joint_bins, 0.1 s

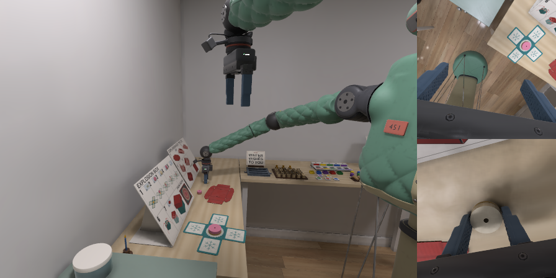R joints 8 78 -32 70 86 -64 4, 550 -927 868, 0 0 -100, -32 -95 0, 45. L joints 107 20 -83 106 -72 97 -92, 633 -110 1444, 0 0 -100, 0 -100 0, 110. Torso joints 881. Base. Camera 824 419 1457, -21 -96 -20, -98 21 0

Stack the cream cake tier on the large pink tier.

127 128 129 128 130 130 127 98 128 128 128 128 128 128 128 255 128 128 128 128
